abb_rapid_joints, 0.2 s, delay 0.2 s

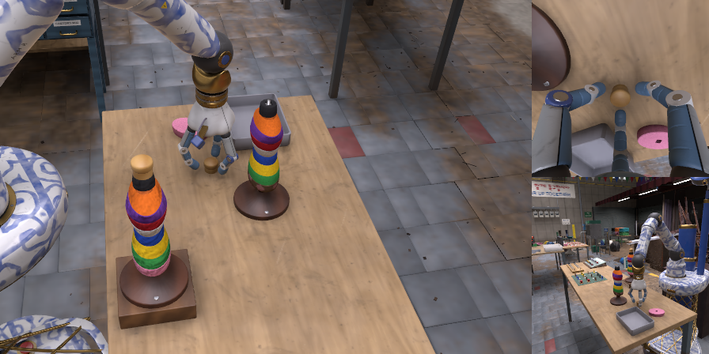R joints 24 36 23 106 -20 42 -94, 509 -49 825, -1 0 -100, -24 97 1, 48, tips 0 -32 147, 28 16 147, -27 16 147. Torso joints 484. Base. Camera 46 -844 1610, 45 59 -67, 82 -56 6
MoveAbsJ [24.5,36.4,23.2,106.1,-20.2,42.3,-93.7], vmax, fine, tool0;
g_MoveTo 47.6;
Set_thumb [0.0,-31.9,146.6];
Set_index [28.0,15.9,146.7];
Set_middle [-27.0,15.7,146.7];
Set_torso [484.1];
Set_base [0.0,0.0,0.0];

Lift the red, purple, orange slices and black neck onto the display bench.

MoveAbsJ [26.8,29.6,26.1,104.0,-16.1,50.7,-95.7], vmax, fine, tool0;
g_MoveTo 83.4;
Set_thumb [0.0,-50.2,146.6];
Set_index [42.1,24.3,146.7];
Set_middle [-43.4,24.7,146.8];
Set_base [-0.1,-0.1,0.0];
